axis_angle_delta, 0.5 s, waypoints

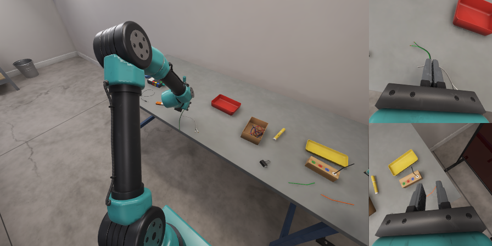R 593 -307 1025, 64 -30 -71, -41 -91 1, 26. L 611 498 904, 70 6 -71, 9 -100 0, 2. Camera 33 50 1503, 55 44 -72, 62 -78 0

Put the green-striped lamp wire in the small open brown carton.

right position: 0.0 0.0 0.0
left position: 0.1 -0.3 0.8; rotation: -0.51 0.84 -0.20 0.3; gripper: 0.6
